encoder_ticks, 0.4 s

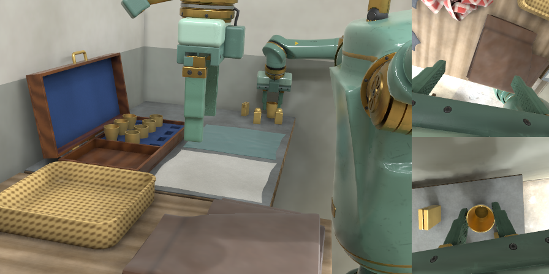R joints 108 112 -98 107 -141 101 -125, 303 -655 42, 0 -29 -96, -100 0 0, 38. L joints 20 129 7 115 162 -102 55, 396 385 259, 0 0 -100, 0 -100 0, 110. Torso joints 199. Base. Camera 317 954 411, 12 -95 -29, -99 -14 5
3279,3328,929,3268,443,3202,625,38,2279,3517,2128,3359,3892,892,2678,110,199,0,0,2048

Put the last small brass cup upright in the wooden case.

3274,3329,942,3270,443,3212,619,32,2279,3517,2128,3359,3892,892,2678,110,199,0,0,2048
